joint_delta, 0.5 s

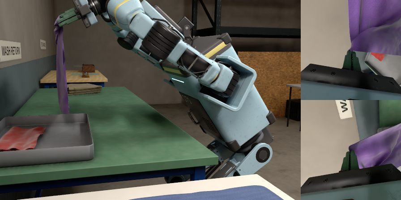R joints 156 12 -74 67 57 -85 -38, 683 -69 475, 90 0 -44, -44 0 -90, 2. L joints 151 24 -73 81 -123 84 -36, 679 132 436, 90 -1 -44, -44 0 -90, 3. Torso joints 287. Base. Camera 611 1286 339, -22 -96 -17, -97 23 1

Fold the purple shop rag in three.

R500501500501500500501499 L500499500500499500501499 B487420500
